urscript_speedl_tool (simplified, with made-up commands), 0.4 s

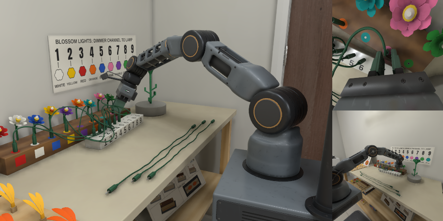R -201 293 1152, -46 88 -12, -24 1 97, 20. Base. Camera 366, 0 25 97, 100 0 0

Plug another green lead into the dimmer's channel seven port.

speedl(in_tool([-0.018, -0.020, -0.117, 0.12, -0.60, -0.32]), a=5)
rq_move(201)
set_base([0.000, 0.000, 0.000])
